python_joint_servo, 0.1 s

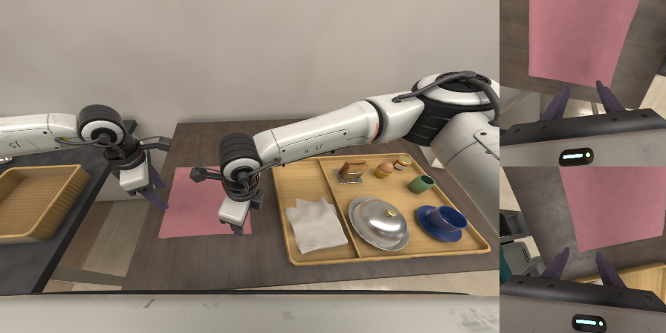R joints 90 10 -101 111 -94 79 30, 319 17 908, 0 0 -100, 95 -32 0, 66. L joints 98 61 -110 118 -93 76 -9, 391 268 911, 0 0 -100, -92 -40 0, 67. Torso joints 400. Base. Head 0 52. Camera 145 0 1363, 62 0 -78, 0 -100 0
right.servo_j([1.579, 0.174, -1.768, 1.943, -1.638, 1.385, 0.525])
right.gripper.move(0.066)
left.servo_j([1.710, 1.061, -1.925, 2.066, -1.618, 1.335, -0.165])
left.gripper.move(0.067)
torso.move(0.400)
base.move(0.000, 0.000, 0.000)
head.move(0.000, 0.902)

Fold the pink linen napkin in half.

right.servo_j([1.583, 0.162, -1.755, 1.938, -1.628, 1.397, 0.643])
left.servo_j([1.706, 1.006, -1.902, 1.979, -1.586, 1.344, -0.087])
head.move(0.003, 0.901)
